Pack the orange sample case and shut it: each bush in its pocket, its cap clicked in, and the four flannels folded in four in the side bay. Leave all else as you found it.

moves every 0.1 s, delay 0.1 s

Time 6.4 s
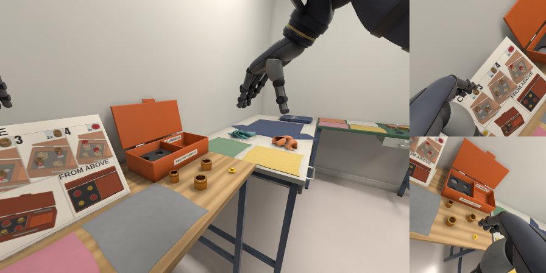C518 R534510344500600500445500583096t515488623i521606624m504606625r487607622l472604602e602507286 L402508325500600500555500417096t515512623i521394624m504394625r487393622l472396602e407508241 E466518

hold
E509503
E532510
E565520
E599530
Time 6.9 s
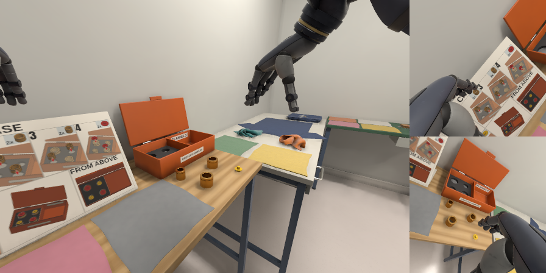C520 R547510339500600500454500589096t515488623i521606624m504606625r487607622l472604602e607506275 L413507336500600500546500411096t515512623i521394624m504394625r487393622l472396602e409507251 E472520

E625538
E638542
E636542
E619537
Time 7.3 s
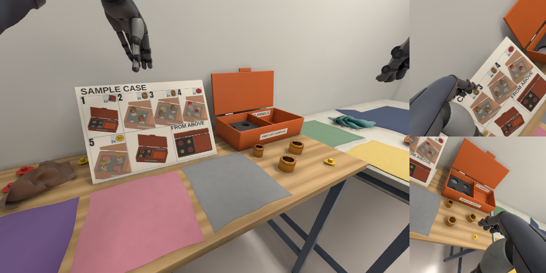C529 R599506300500600500507500600096t515488623i521606624m504606625r487607622l472604602e617503213 L483503366500600500493500400096t515512623i521394624m504394625r487393622l472396602e436503297 E504529

E590528
E553517
hold
hold
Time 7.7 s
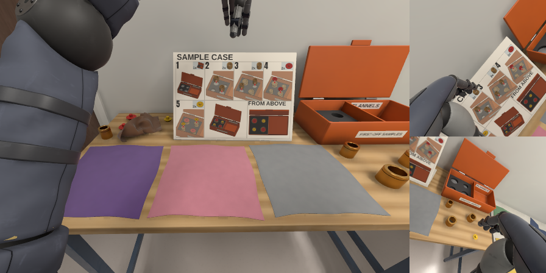C535 R616504268500600500537500593096t515488623i521606624m504606625r487607622l472604602e607500180 L526501366500600500463500407096t515512623i521394624m504394625r487393622l472396602e459501314 E521535

hold
hold
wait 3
R500497500e500497500 L500497500e500497500
R500492500e500492500 L500492500e500492500
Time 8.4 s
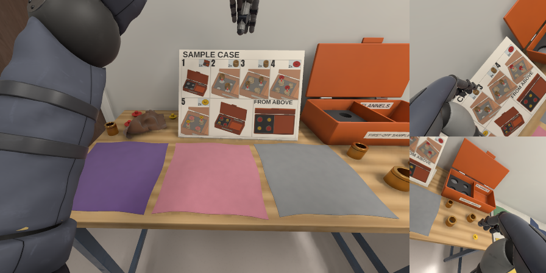C535 R617503267500600500538500593096t515488623i521606624m504606625r487607622l472604602e607500179 L527501366500600500462500407096t515512623i521394624m504394625r487393622l472396602e460501315 E522535

R500486500e500486500 L500486500e500486500
R499482500e500482500 L499482500e499482500
R499478500e499479501 L500477499e501479499
R500474500e498476502 L500473500e505477497
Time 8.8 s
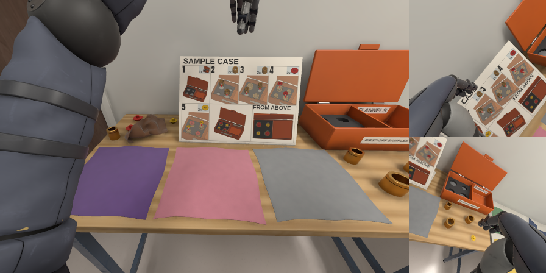C535 R617503267500600500538500593096t515488623i521606624m504606625r487607622l472604602e607500179 L527500366500600500463500407096t515512623i521394624m504394625r487393622l472396602e461501314 E522535

R500474499e498476502 L500474500e504477498
R500477499e500478500 L500478500e501478500
R500479500e501479500 L500480500e499479501
R500479501e501479500 L500479500e499479500
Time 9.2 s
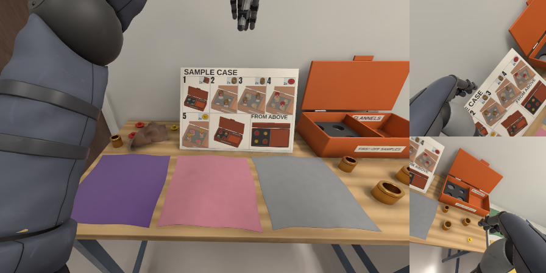C535 R617502267500600500538500593096t515488623i521606624m504606625r487607622l472604602e606499180 L527499366500600500462500407096t515512623i521394624m504394625r487393622l472396602e462500314 E522535

R500479500e500479500 L500478500e500478500
R500478500e500478500 L500478500e500478500
R500477500e500478500 L500478500e500478500
R500479500e500479500 L500479500e499479501
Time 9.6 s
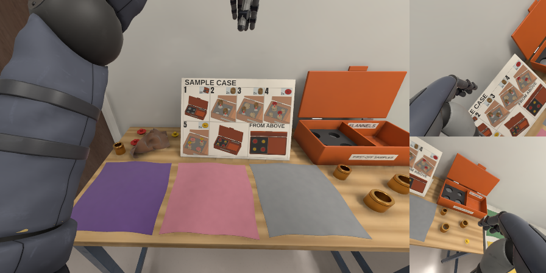C535 R617502267500600500538500593096t515488623i521606624m504606625r487607622l472604602e606499180 L527499366500600500462500407096t515512623i521394624m504394625r487393622l472396602e462500314 E522535

R499479500e500479499 L499479500e499479500
R499479500e500479500 L499478500e500479500
R500478500e500478500 L500478500e500478499
R500479500e500479500 L500479500e500479500
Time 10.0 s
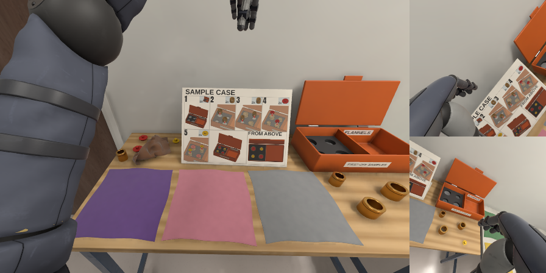C535 R617502267500600500538500593096t515488623i521606624m504606625r487607622l472604602e606499180 L527499366500600500462500407096t515512623i521394624m504394625r487393622l472396602e462500314 E522535

R500479500e500479500 L500479500e499480500
R500479500e500479500 L500479500e500479500
R500479500e500479500 L500479500e499479500
R500480500e500479499 L500480499e499479501
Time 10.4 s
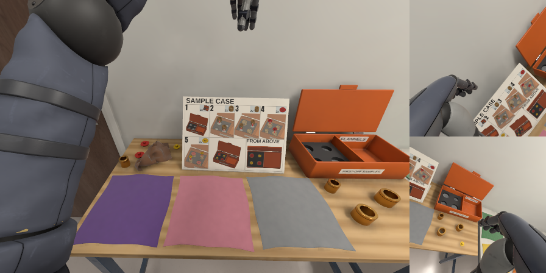C535 R617502267500600500538500593096t515488623i521606624m504606625r487607622l472604602e606499180 L527499366500600500462500407096t515512623i521394624m504394625r487393622l472396602e462500314 E522535

R500479499e500479500 L500479500e499479501
R500480499e501480499 L500480500e498479501
R500484500e502482498 L500484500e495481503
R500490500e502487498 L499490500e495487503
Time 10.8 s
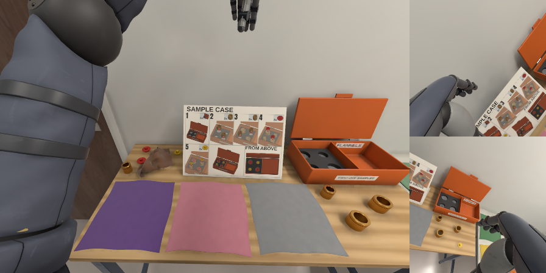C535 R617503267500600500538500593096t515488623i521606624m504606625r487607622l472604602e607500179 L527500366500600500463500407096t515512623i521394624m504394625r487393622l472396602e461501314 E522535

R499495500 L499495500
hold
hold
hold
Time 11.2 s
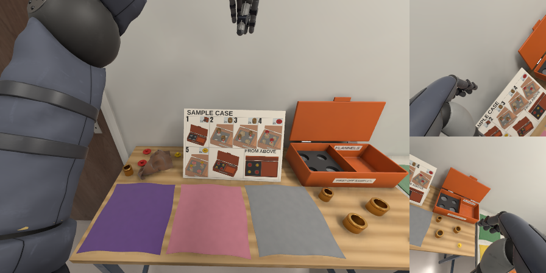C535 R617504267500600500538500593096t515488623i521606624m504606625r487607622l472604602e607500179 L527501366500600500462500407096t515512623i521394624m504394625r487393622l472396602e460501315 E522535

R500499500
hold
B500500496
B500500486
B500500473
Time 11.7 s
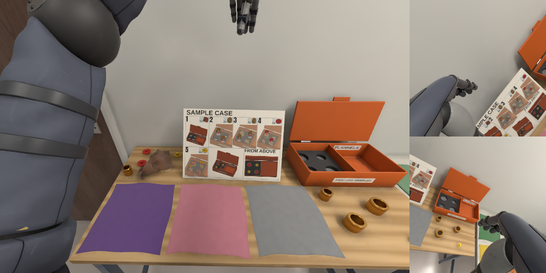C535 R617503267500600500538500593096t515488623i521606624m504606625r487607622l472604602e607500179 L527501366500600500463500407096t515512623i521394624m504394625r487393622l472396602e460501314 E522535

R501500498 L502500499 B500500462
L503499498 B500500452
R502500498 B500500442
L501499499 B500500434
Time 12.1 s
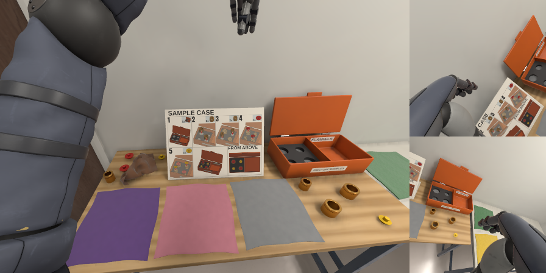C535 R617504267500600500538500593096t515488623i521606624m504606625r487607622l472604602e607500179 L527501366500600500462500407096t515512623i521394624m504394625r487393622l472396602e461501314 E522535

B500500428
L501500499 B500500424
B500500421
B500500421
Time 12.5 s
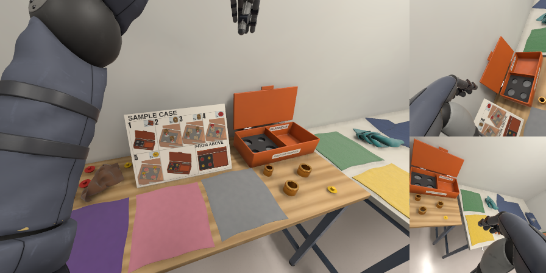C535 R617504267500600500538500593096t515488623i521606624m504606625r487607622l472604602e607500179 L527501366500600500462500407096t515512623i521394624m504394625r487393622l472396602e461501314 E522535

B500500421
R499499499 B500500424
B500500429
B500500435
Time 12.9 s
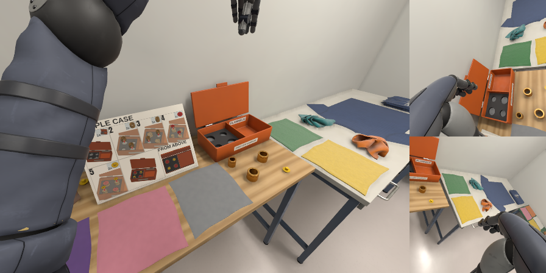C535 R617503267500600500538500593096t515488623i521606624m504606625r487607622l472604602e607501179 L527501366500600500462500407096t515512623i521394624m504394625r487393622l472396602e461501314 E522535

B500500443
R499500501 L498500501 B500500452
B500500463
L498500501 B500500474
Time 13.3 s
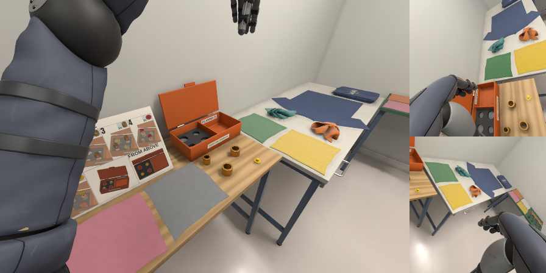C535 R617504267500600500538500593096t515488623i521606624m504606625r487607622l472604602e607500179 L527501366500600500462500407096t515512623i521394624m504394625r487393622l472396602e460501315 E522535

B500500487
R498500502 L497500501 B503500496
B511500500
B523500501
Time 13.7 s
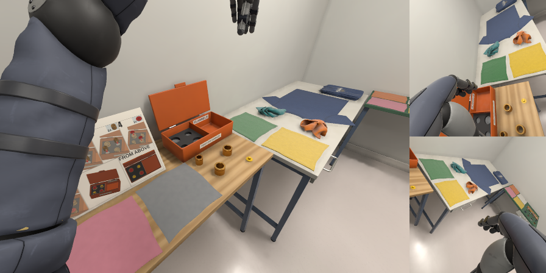C535 R617503267500600500538500593096t515488623i521606624m504606625r487607622l472604602e607500180 L527501366500600500463500407096t515512623i521394624m504394625r487393622l472396602e461501316 E522535

L502502504 B535500501
B546500501
R503501505 B554500500
B561500500
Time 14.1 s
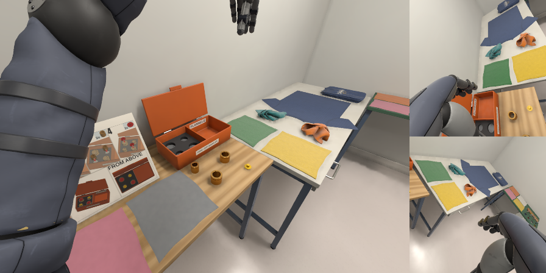C535 R617503267500600500538500593096t515488623i521606624m504606625r487607622l472604602e607500179 L527501366500600500462500407096t515512623i521394624m504394625r487393622l472396602e460501315 E522535

B565500500
B566500500
B565500500
B562500500
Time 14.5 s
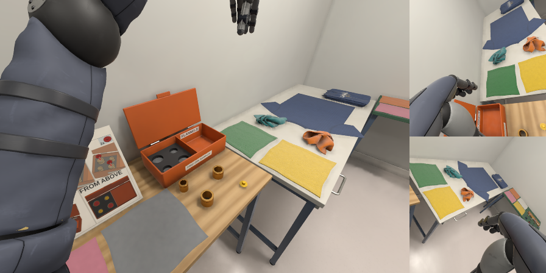C535 R617503267500600500538500593096t515488623i521606624m504606625r487607622l472604602e607500179 L527501366500600500463500407096t515512623i521394624m504394625r487393622l472396602e460501314 E522535

B556500500
B548500500
B539500501
B527500501
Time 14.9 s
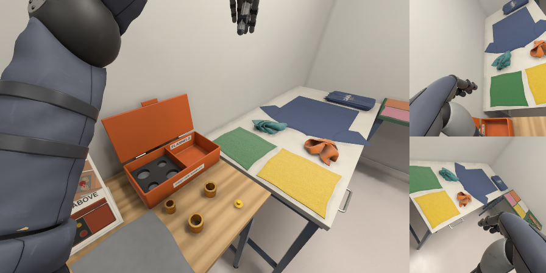C535 R617504267500600499538501593096t515488623i521606624m504606625r487607622l472604602e607500178 L527501366500600500462500407096t515512623i521394624m504394625r487393622l472396602e460501314 E522535

B515500500
B505500502
L498497495 B500500510
B499500523
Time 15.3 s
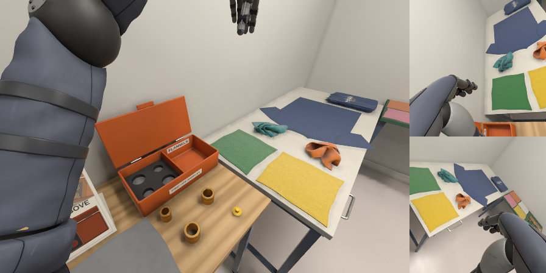C535 R617503267500600500538500593096t515488623i521606624m504606625r487607622l472604602e607500179 L527501366500600500462500407096t515512623i521394624m504394625r487393622l472396602e460501315 E522535

R499500501 B499500535
L498502504 B500500546
B500500556
R498500501 L497500501 B500500564
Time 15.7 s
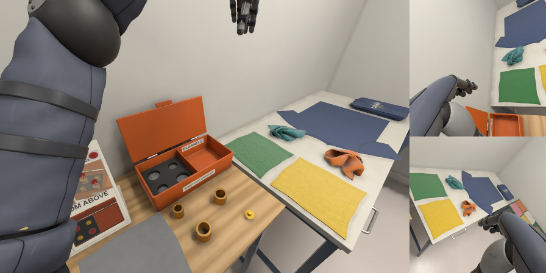C535 R617504268500600500538500593096t515488623i521606624m504606625r487607622l472604602e607500179 L527501366500600500463500407096t515512623i521394624m504394625r487393622l472396602e460501314 E522535

B500500570
R498499499 B500500575
B500500579
B500500581
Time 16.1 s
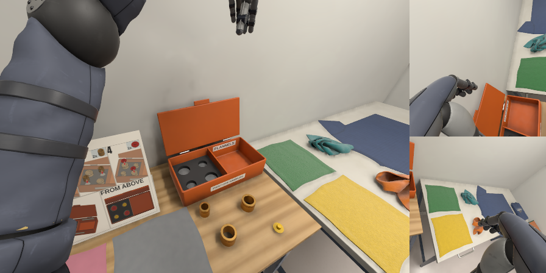C535 R616504268500600500538500593096t515488623i521606624m504606625r487607622l472604602e607500179 L526501366500600500462500407096t515512623i521394624m504394625r487393622l472396602e460501315 E522535

B500500580
B500500577
B500500572
B500500566
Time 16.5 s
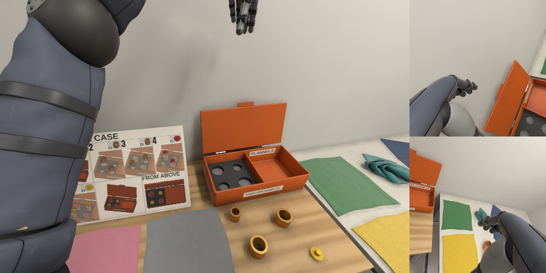C535 R616503268500600500538500593096t515488623i521606624m504606625r487607622l472604602e607500179 L526501366500600500462500407096t515512623i521394624m504394625r487393622l472396602e460501315 E522535

B500500558
B500500549
R501500499 B500500539
L501499499 B500500527
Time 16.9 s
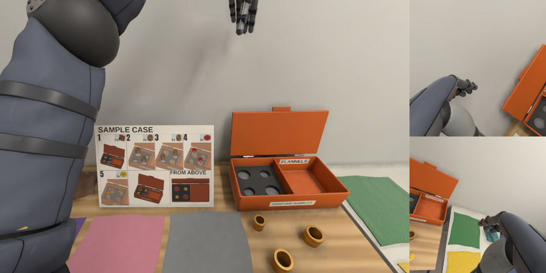C535 R616503268500600500538500593096t515488623i521606624m504606625r487607622l472604602e607500179 L526501366500600500462500407096t515512623i521394624m504394625r487393622l472396602e460501315 E522535

L502499499 B500500515
R501500498 L503500498
hold
hold
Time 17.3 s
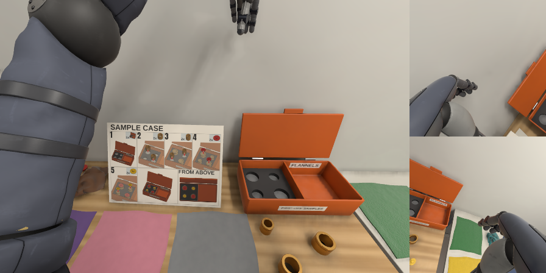C535 R617503267500600500538500593096t515488623i521606624m504606625r487607622l472604602e607500179 L527501366500600500462500407096t515512623i521394624m504394625r487393622l472396602e460501315 E522535

hold
R499499500
hold
hold
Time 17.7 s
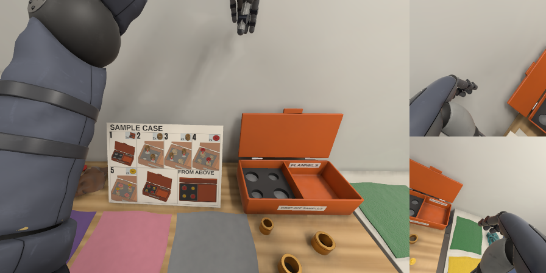C535 R617503267500600500538500593096t515488623i521606624m504606625r487607622l472604602e607500179 L527501366500600500462500407096t515512623i521394624m504394625r487393622l472396602e460501315 E522535

hold
E493503
E471515
E439530
E411544
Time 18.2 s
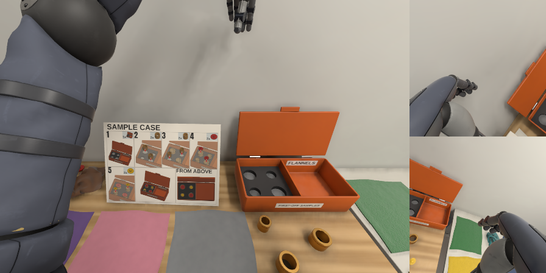C537 R614503274500600500532500595096t515488623i521606624m504606625r487607622l472604602e610500186 L518500368500600500468500405096t515512623i521394624m504394625r487393622l472396602e455500312 E518537

E400550
E410545
E440531
hold
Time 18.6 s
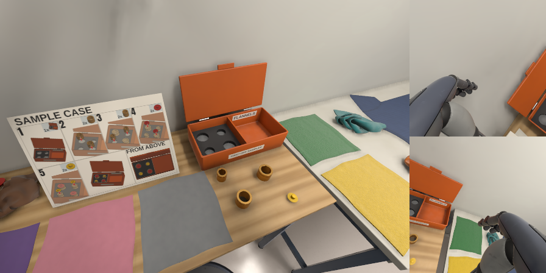C548 R588499316500600500493500600096t515488623i521606624m504606625r487607622l472604602e618496233 L464496366500600500507500400096t515512623i521394624m504394625r487393622l472396602e427496290 E496548

hold
hold
hold
hold
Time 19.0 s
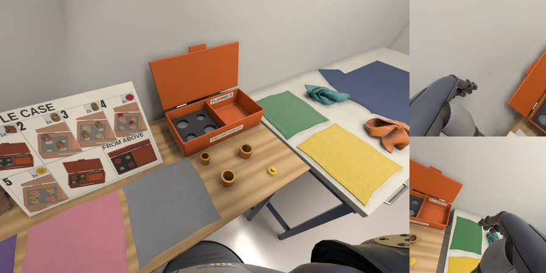C550 R582498323500600500486500599096t515488623i521606624m504606625r487607622l472604602e617495241 L455496363500600500514500401096t515512623i521394624m504394625r487393622l472396602e423496285 E492550

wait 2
Rr500499500
Ri501500500m501500500r500482501l500495503
Ri502500500r501452490l503467506
Rm502500500r502437461l507440489
Ri502500500r502455449l507442460
Rr502481459l502469454
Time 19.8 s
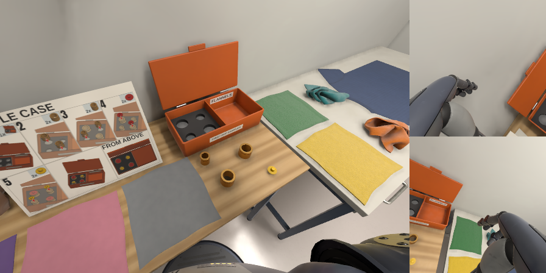C550 R582498323500600500486500599096t515488623i523605624m505606625r489548599l477556602e617495241 L455496363500600500514500401096t515512623i521394624m504394625r487393622l472396602e423496285 E492550

Rr501497482l501494468
Rr500500496l501501491
Rr500500495l501500496
R501501500
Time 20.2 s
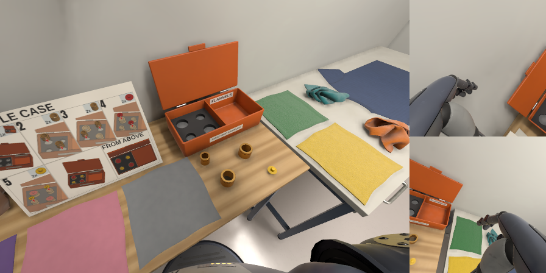C550 R582498323500600500486500599096t515488623i524605624m506606625r490540570l479539562e617495241 L455496363500600500514500401096t515512623i521394624m504394625r487393622l472396602e423496285 E492550

R504502501501501501500r500500497l500500498
R509504502502502502500
R514507503502503503500
R517511504503504504500
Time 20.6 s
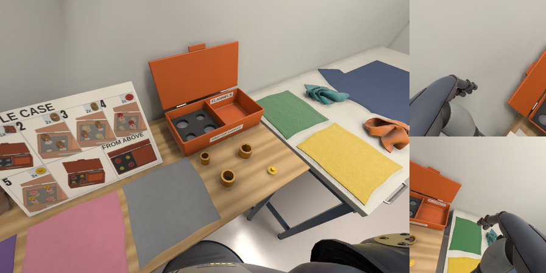C550 R584499323498600502488498599096t515488623i524605624m506606625r490540566l479539560e620498241 L455496363500600500514500401096t515512623i521394624m504394625r487393622l472396602e423496285 E492550

R520515506504504505500
R521518508505505506500
R521521511505505506500
R519523513506504507500e522538506
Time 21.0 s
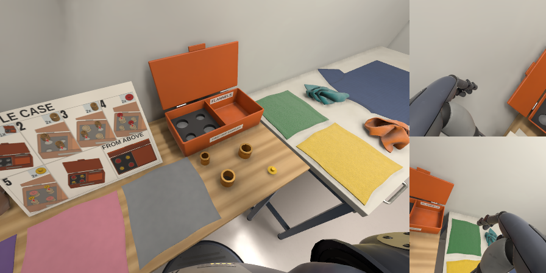C550 R592506326490599508495491600096t515488623i524605624m506606625r490540566l479539560e628509240 L455496363500600500514500401096t515512623i521394624m504394625r487393622l472396602e423496285 E492550

R515526516507504508500e522543510
R509529519508503508500e519545513
R502529522508501508500e516547517
R492528524508499509500
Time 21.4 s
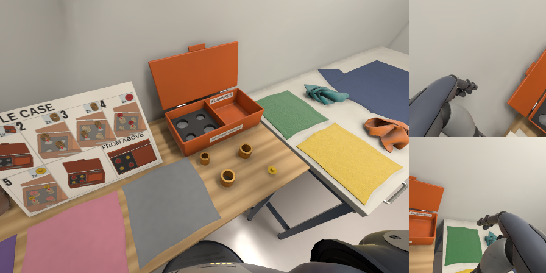C550 R597517334480596519502481598096t515488623i524605624m506606625r490540566l479539560e636528246 L455496363500600500514500401096t515512623i521394624m504394625r487393622l472396602e423496285 E492550

R482530526508499508500
R472538527505498507500
R467550524498499504500e499542535
R466558519492500501500e496530530
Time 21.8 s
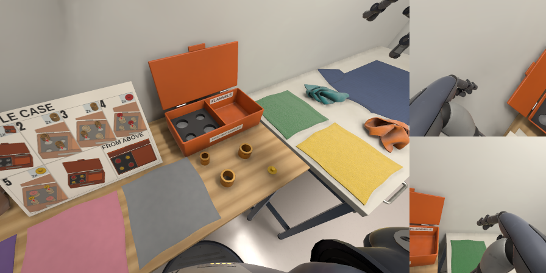C550 R588532346468591527502473596096t515488623i524605624m506606625r490540566l479539560e638548260 L455496363500600500514500401096t515512623i521394624m504394625r487393622l472396602e422496286 E492550

R466560513488500498500e494522527 Le498499500
R463557507488499496500e492518529
R461553503490498494500e491517528
R461550500491498493500e489516529
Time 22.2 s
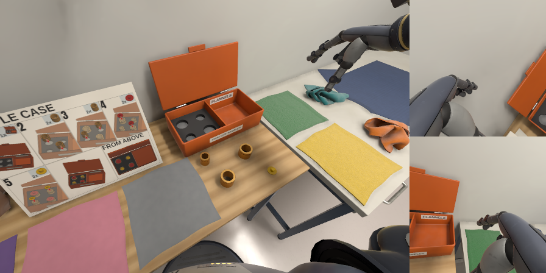C550 R573557350471595511501488599096t515488623i524605624m506606625r490540566l479539560e635557271 L455496363500600500514500401096t515512623i521394624m504394625r487393622l472396602e423496285 E492550

R461545497493497493500e488510527
R462539494495497493500e487508526
R463534491496497492500e487506526
R466530489497496492500e487504524
